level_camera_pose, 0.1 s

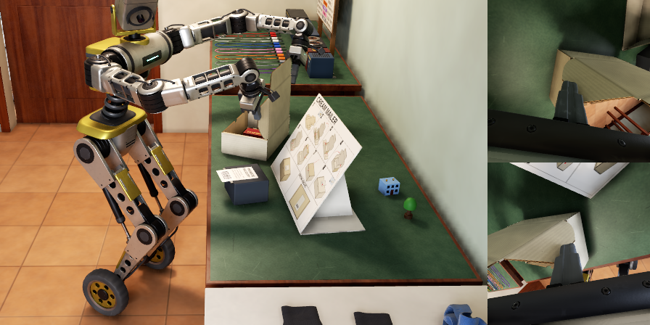R 63 721 1805, 18 87 46, -32 49 -81, 0. L 207 722 2172, -18 87 -46, -32 -49 -81, 0. Base. Camera 915, 1 44 90, 100 -3 0
R516680701518587546468549419000 L552680793482587454468451419000 B500500500

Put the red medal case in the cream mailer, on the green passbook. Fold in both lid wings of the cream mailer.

R512680708518587546468550419000 L544680791481587453468450420000
